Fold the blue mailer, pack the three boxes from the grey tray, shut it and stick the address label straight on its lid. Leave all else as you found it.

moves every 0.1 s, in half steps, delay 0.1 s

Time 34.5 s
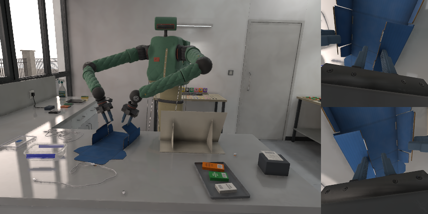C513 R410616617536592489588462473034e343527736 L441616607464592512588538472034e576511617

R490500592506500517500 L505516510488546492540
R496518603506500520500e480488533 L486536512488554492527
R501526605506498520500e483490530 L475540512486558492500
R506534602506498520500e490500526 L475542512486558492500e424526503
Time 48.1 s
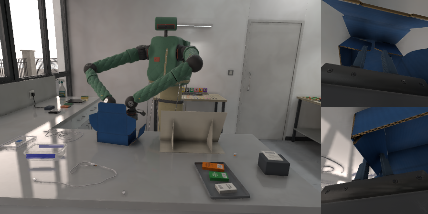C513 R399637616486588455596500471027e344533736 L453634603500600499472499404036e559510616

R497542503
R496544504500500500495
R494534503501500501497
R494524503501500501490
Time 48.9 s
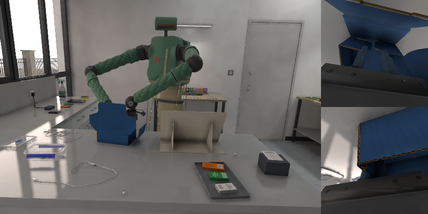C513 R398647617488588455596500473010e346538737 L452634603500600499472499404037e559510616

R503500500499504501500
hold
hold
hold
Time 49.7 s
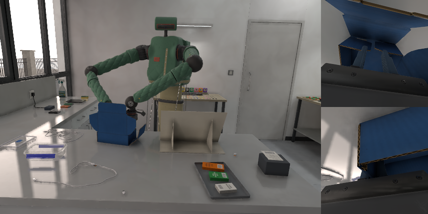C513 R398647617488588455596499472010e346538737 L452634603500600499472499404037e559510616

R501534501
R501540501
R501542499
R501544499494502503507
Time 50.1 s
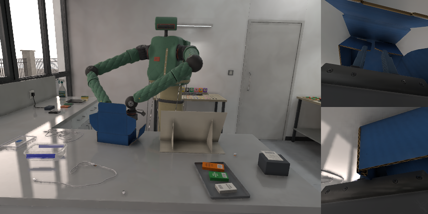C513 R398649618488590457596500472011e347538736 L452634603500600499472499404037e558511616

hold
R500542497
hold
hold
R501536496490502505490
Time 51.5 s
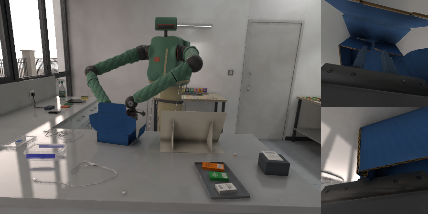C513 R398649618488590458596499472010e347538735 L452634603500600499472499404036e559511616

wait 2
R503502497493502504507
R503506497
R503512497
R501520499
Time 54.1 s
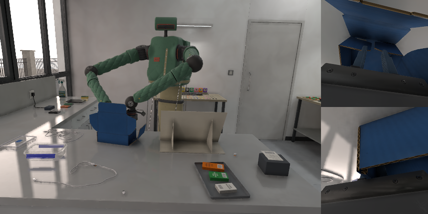C513 R398648617488589456596499472010e346538736 L453634603500600499472499404036e559510616

hold
hold
R503496500497500503490
hold
hold
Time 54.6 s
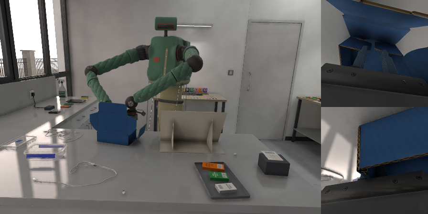C513 R398647617487589456596500472010e346538736 L453634603500600499472499404036e559510616

hold
hold
R501502499497504500507
R501508499
R500514500
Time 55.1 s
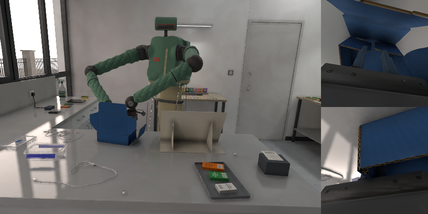C513 R398647617487589456596500473009e346538736 L453634603500600499472499404036e559510616

R500520500
R500530500
R500540500499502504507
R500544500
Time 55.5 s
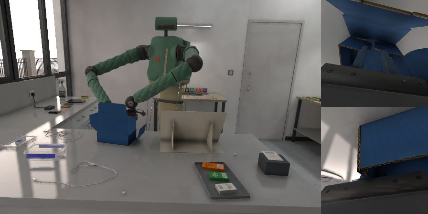C513 R398648617489589456596499472010e347539736 L452634603500600499472499404037e559511616

R500544497
R500544497
hold
hold
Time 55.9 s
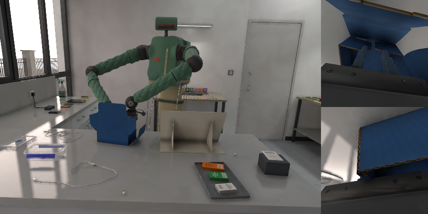C513 R398649618488590458596499472010e347539735 L452634603500600499472499404037e558511617

hold
R500538497493502504490 L509506505503496500500
R500532497e514524494 L513490504501490501463
R500524497e513520495 L518468501499476507500
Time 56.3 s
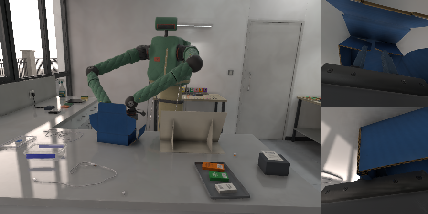C513 R398649618489590458596499473010e347539735 L453634603500600499473499404037e559511617

R500516497e511518497 L525446496493462513500
R500510497e511518497 L532432495491450516500
R501508496e511518494 L535436495491446516500
R501506499e511518494 L539446490492444517500
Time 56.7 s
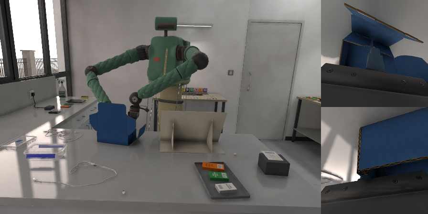C513 R398649617488590458596500472010e347538735 L457625602493600494498494400000e570505616

L548456484491444519500
L556474481491444519500e567502508
L562488478491444519500e567512510
L564496475491444516500e563518512
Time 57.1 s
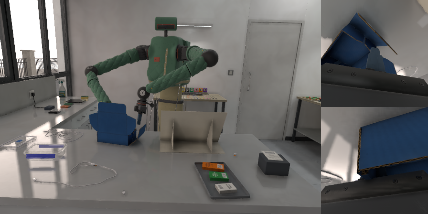C513 R398649617488590457596500472010e347538735 L466616599485597483538490408000e586501616

L563500477491444516500e556526514
L553514481492444517500
L541530486491444519500
L524548492489444517500
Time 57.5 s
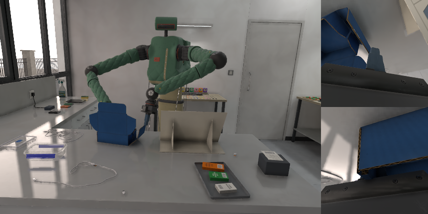C513 R398649617488590457596500472009e347538736 L479617593482594470573492432000e600505620

L510558498491444516500e485572508
L492552506492454514500
L476530511493468510500
L464502513496482504500
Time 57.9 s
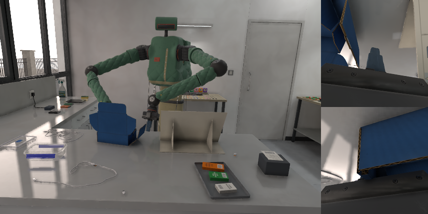C513 R398649617488590458596500472009e347538735 L481627592485589458593499464000e601518622

L451478517499494501510
L444466519500500500509e446496488
L443470520500500500526e440498488
L438482519e436504489
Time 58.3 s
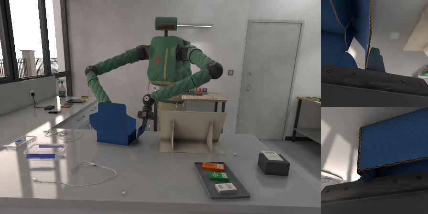C513 R398649617488590457596500472009e347538735 L472625595487589455596500472003e593521621

L437494521500500500531e430512492
R500508500 L437502521e431516495
L440514520500500500513e431524498
L450528519e438530502
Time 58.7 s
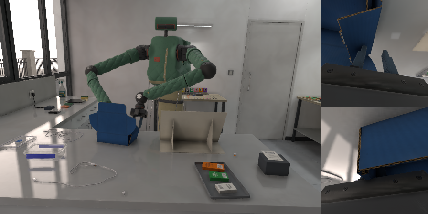C513 R398649617488590458596500472009e347538735 L459623599487589455596500472039e581522619

L462538514500502500495e446532505
L481542509
L489544506500500500485
L500542503
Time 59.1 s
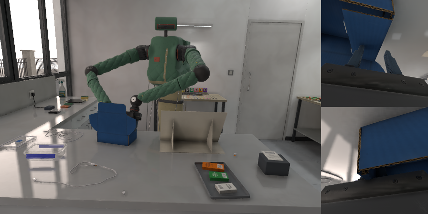C513 R398649617488590458596500472009e347538735 L450631602487589455596500472050e572527620

L506540500500500500488
R500508500492502503500 L508540500e488524508
L507546501501502501494e488524508
L508544500
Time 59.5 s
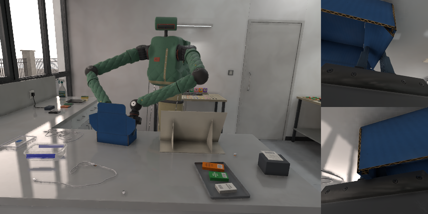C513 R398649617488590459596500472010e347538735 L451638601488588455596499473026e570532621

L510544501
L508534500
L510522498501502501478
hold
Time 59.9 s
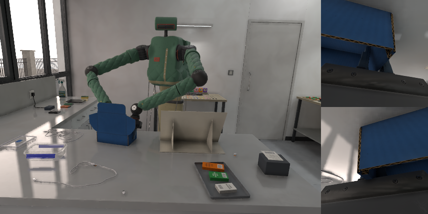C513 R398649618488590458596500472009e347538735 L451645601487588455596500472022e570536622

hold
hold
hold
R501508499493502502507 L500508503503502500497
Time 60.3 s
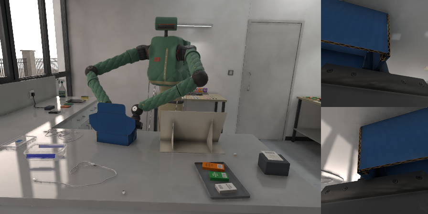C513 R398649617487590458596500472009e347538735 L453646601487588454596500472009e570536622

L500514503
L500524503
R503512497 L500534503
R503518497 L502542504501502501507e482524508
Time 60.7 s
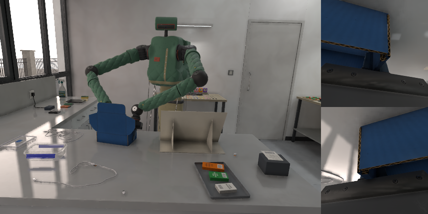C513 R398649617487590458596500472010e347538735 L453646601487588454596500473009e570537623

R503526497 L502546504
R501532499 L501544501
R501536499 L500544500497504503507
L500544500
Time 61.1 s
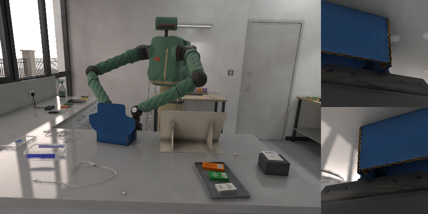C513 R398649617488590458596500472010e348538735 L453649601488589457596500473010e569538623

R501536499492500503507
hold
hold
hold
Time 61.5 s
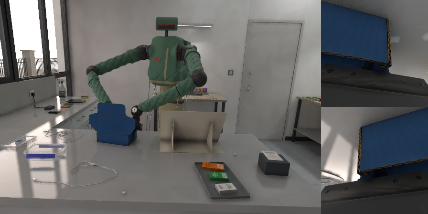C513 R398649617488590458596500472010e348539734 L453649601488590458596500473010e568538623

hold
hold
hold
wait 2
R501528499492500503514 L500536497492502503514
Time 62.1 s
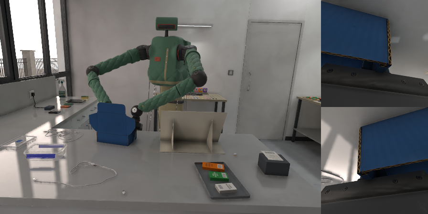C513 R398649617488590458596500472010e348539734 L453649602488590458596500473010e568538623

R501522499 L500528497
R501506499 L500512497
R501488501493502502500e497498503 L500492500e500496500
R502458504496502502500 L503460503494500500500e504478493
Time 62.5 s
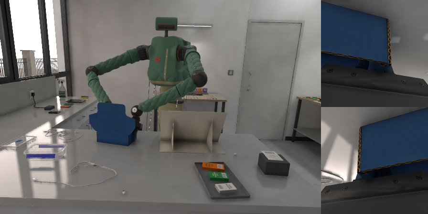C513 R398649617488590458596500472024e347539735 L453649602488590459596500472024e569538623

R502426510499500501500 L505428510497500500500e510464490
R504400520501496501500 L508398521503502500500e518450487
R505394524506492500522 L511386529504504498540e516442485
R498400520506480500500 L513386536506510497540e516440485
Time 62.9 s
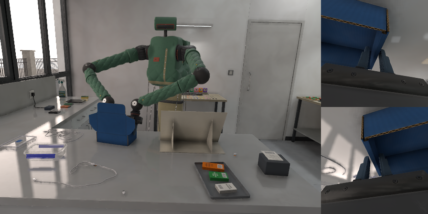C513 R398634619488590459596500473034e342531738 L453634603488591460596500471024e573530620

R489412515504466498500 L517392538505516494540e518438487
R479422511501452499500 L529400527507520493540e531438490
R475426507501444499500 L544408511505524491540e549436494
R473428508501440499500 L566418488505526491540e566436499
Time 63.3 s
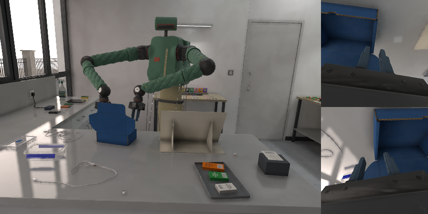C513 R395616622500591459600500500046e336517744 L458611610487593465592498460024e580515618

R475424512501440499500 L581424466504528493540e579440506
R478424512501440499500 L577438444505526494523e575452510
R478428509500440500500 L564450423505526494500e554460509
R473442497500440500500e499496501 L545464402504526493500e526470505
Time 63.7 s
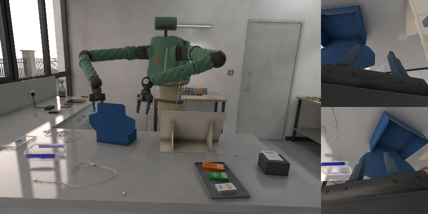C513 R389600624518591464591499542046e331504751 L472597602485594470582495442070e598502619

R473460483501440499500e508514480 L529478390504526493500e501480501
R469478460501440499500 L524490380504526493500
R468492443500440500500 L530502380504526493500
R472502439500442500500 L540514384504526493500
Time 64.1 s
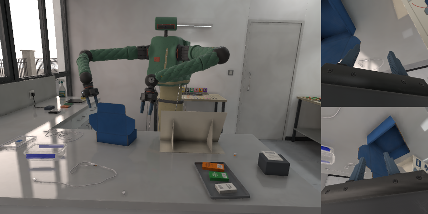C513 R383593618532591475565498576046e331503751 L479593578485596476569493428070e603496620

R474502440500444500500 L546520387504526493500e477516495
R481502455500456500500 L553522396501526493500e473518494
R488498469499468501500 L560524403501526493500
R492496485499482501500 L578526420503526491500
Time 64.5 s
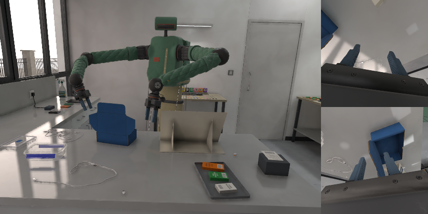C513 R377594607539591488536497593046e338509737 L486597557486597482556492417070e602497620

L591528437504526493500e500530503
R500500503 L604528450503526494500e512528505
L613530455503526494500e517534508
L617532459503528491500e514534508
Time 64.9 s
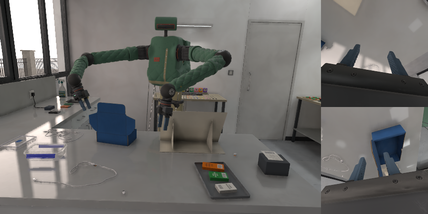C513 R376594605540591490528498596046e340510734 L508604540488598487536493407070e607501621

L617532459503528491500e510532507
Re515506473 L613532461504526493500e500532506
L615530459504526493500e497534503
L617528459503526491500e492534500
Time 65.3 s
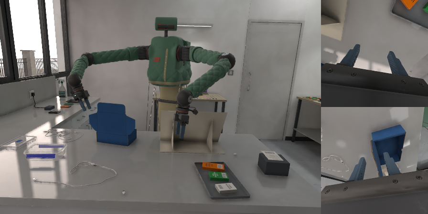C513 R377594605539591490529498596046e340510734 L533612531491599493517494402070e615505624

R499498504 L616530463503526491500e486534500
L619528461504526493500e476538497
L613526461504526493500e467542494
L605528464503524491500e460544493
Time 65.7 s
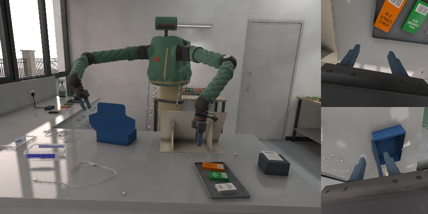C513 R377594605539591490529498596046e340508734 L558619522495600497497497400070e618509626

L594522467501522493500e454544487
L577518473503520494500e447542489
L564514481501516496500e449540488
L543506489500510497500
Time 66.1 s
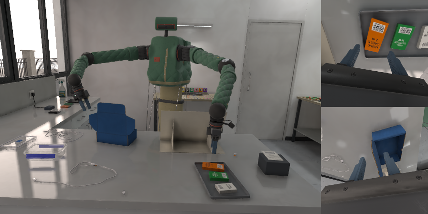C513 R377594605539591490529498596046e340509734 L576624515499600500481500402070e616515626

L527500495500506497500
L511498500
hold
hold
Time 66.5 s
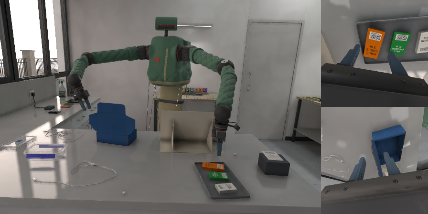C513 R377594605539591490529498596046e340509734 L582625513500600500478500403070e615517626

hold
hold
hold
R497498506 L499494504
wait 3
